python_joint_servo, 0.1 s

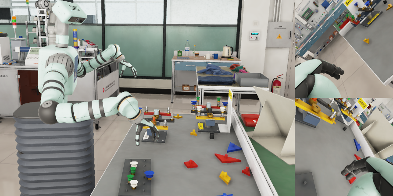R joints -3 62 18 96 104 -78 -8, 409 -502 919, 2 0 -100, 91 41 2, 66, tips 13 0 104, 20 79 105, 5 79 105. L joints 5 63 24 122 102 -105 45, 400 411 1038, 0 0 -100, -98 17 0, 81, tips 13 10 103, 18 -89 104, 3 -90 105. Torso joints 274. Base. Camera 252 -1683 1382, 13 96 -23, 99 -13 1
right.servo_j([-0.059, 1.088, 0.309, 1.683, 1.807, -1.367, -0.139])
right.gripper.move(0.066)
right.move_thumb(0.013, 0.000, 0.104)
right.move_index(0.020, 0.079, 0.105)
right.move_middle(0.005, 0.079, 0.105)
left.servo_j([0.086, 1.107, 0.424, 2.136, 1.774, -1.829, 0.782])
left.gripper.move(0.081)
left.move_thumb(0.013, 0.010, 0.103)
left.move_index(0.018, -0.089, 0.104)
left.move_middle(0.003, -0.090, 0.105)
torso.move(0.274)
base.move(0.000, 0.000, 0.000)

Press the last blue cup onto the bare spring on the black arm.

right.servo_j([-0.035, 1.080, 0.323, 1.514, 1.809, -1.355, -0.235])
right.move_thumb(0.013, -0.001, 0.104)
right.move_middle(0.006, 0.079, 0.105)
